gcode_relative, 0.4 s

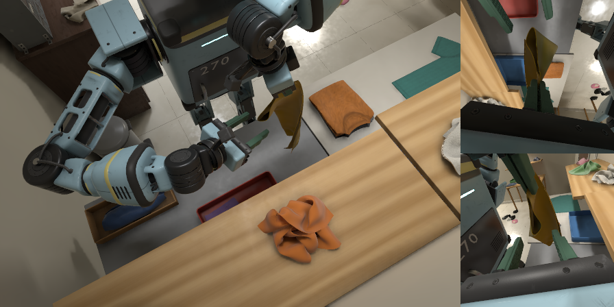R 344 -67 439, -24 91 -34, 97 26 0, 55. L 325 26 499, 10 36 -93, -97 26 0, 3. Base. Camera 610 -234 1045, -35 13 -93, 47 88 -6

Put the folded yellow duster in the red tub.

T1 G91 G1 X-7.8 Y25.0 Z-7.7 A0.0 B0.0 C2.3 S55.3
T2 G91 G1 X0.0 Y0.0 Z0.0 A0.0 B0.0 C0.0 S3.3
